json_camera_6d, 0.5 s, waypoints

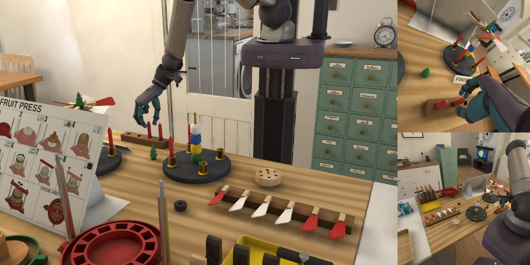R -182 -36 1347, 3 93 36, -88 20 -43, 24, tips 15 27 124, 24 66 125, 6 66 125, -10 40 66, -21 39 59. Base. Camera 537, -3 -93 -36
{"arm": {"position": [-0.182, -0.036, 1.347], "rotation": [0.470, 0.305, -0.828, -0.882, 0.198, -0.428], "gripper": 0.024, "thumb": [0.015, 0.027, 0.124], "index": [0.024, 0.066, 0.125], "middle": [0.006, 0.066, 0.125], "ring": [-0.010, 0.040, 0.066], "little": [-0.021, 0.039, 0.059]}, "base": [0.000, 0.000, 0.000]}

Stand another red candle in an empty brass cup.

{"arm": {"position": [-0.181, -0.014, 1.355], "rotation": [0.471, 0.305, -0.828, -0.882, 0.198, -0.428], "gripper": 0.011, "thumb": [0.016, 0.036, 0.122], "index": [0.023, 0.061, 0.124], "middle": [0.006, 0.061, 0.124], "ring": [-0.010, 0.040, 0.065], "little": [-0.021, 0.039, 0.058]}, "base": [0.000, 0.000, 0.000]}
